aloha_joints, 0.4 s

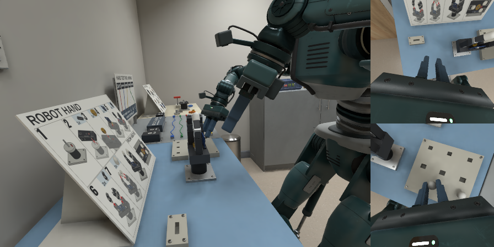R joints 63 62 -87 129 -138 58 45, 425 -166 70, 49 27 -83, 53 -85 4, 20. L joints 78 75 -71 132 -106 73 39, 425 247 206, 47 -17 -86, -34 -94 0, 18. Torso joints 386. Base. Camera 520 631 301, -2 -97 -22, -100 4 -8
[1.362, 1.304, -1.247, 2.311, -1.852, 1.278, 0.685, 0.16, 1.108, 1.073, -1.513, 2.257, -2.404, 1.010, 0.787, 0.18, 0.386, 0.000, 0.000, 0.000]

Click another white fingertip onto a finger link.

[1.360, 1.305, -1.249, 2.311, -1.854, 1.276, 0.685, 0.16, 1.358, 0.862, -1.439, 2.264, -2.182, 1.390, 0.826, 0.00, 0.387, 0.000, 0.000, 0.000]
